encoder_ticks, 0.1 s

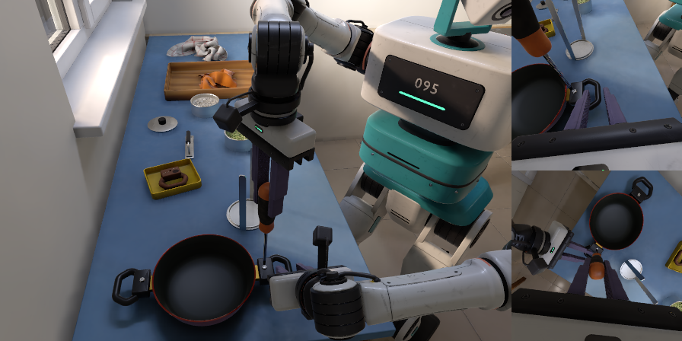R joints 118 5 -107 56 -60 94 53, 541 -41 241, 0 0 -100, -10 -100 0, 29. L joints 78 16 -82 50 -56 86 -92, 508 -1 60, -38 -61 -70, -85 53 0, 30. Torso joints 264. Base. Camera 856 266 660, -53 -57 -63, -74 67 2
3388,2105,827,2685,1371,3120,2656,29,2932,2226,1116,2617,1408,3025,1003,30,264,0,0,2048

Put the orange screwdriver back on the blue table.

3371,2110,869,2683,1335,3140,2350,18,2941,2258,1145,2631,1436,3032,1022,56,265,0,0,2048
